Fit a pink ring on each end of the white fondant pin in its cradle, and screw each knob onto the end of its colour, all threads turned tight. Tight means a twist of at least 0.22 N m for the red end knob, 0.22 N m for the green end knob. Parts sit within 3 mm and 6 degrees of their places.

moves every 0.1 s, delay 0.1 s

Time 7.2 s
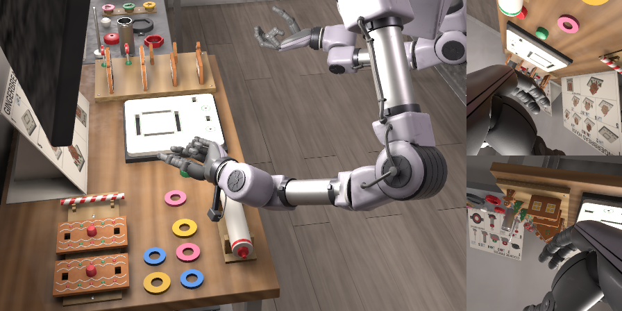C538 R524710677427446542437577490060t515510625i524584626m505584625r489541566l473538559e637693612 L465713524407487535477447418060t515491625i524416625m505416625r489460566l473462560e571670458

hold
hold
R500500501499501500500
R501502504495502500500
R501505509489506499500
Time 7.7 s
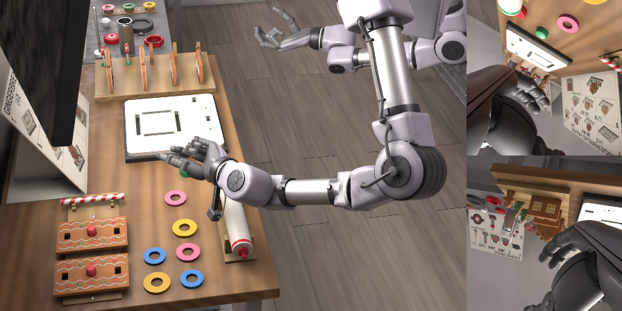C538 R524710678428447545437576488060t515510625i524584626m505584625r489541566l473538559e637693612 L465713524407487535477447418060t515491625i524416625m505416625r489460566l473462560e571670458

R502509515481510499500
R504514516473513499500
R505518513467514499500
R506523507461515499500
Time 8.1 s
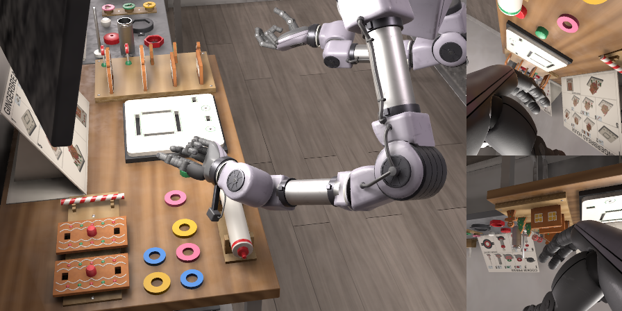C538 R526715684436466569435572475060t515510625i524584626m505584625r489541566l473538559e635693611 L465713524407487535477447418060t515491625i524416625m505416625r489460566l473462560e571670458

R505526498459515498500
R504525488459513498500
R502522481460511499500
R501518476464508499500
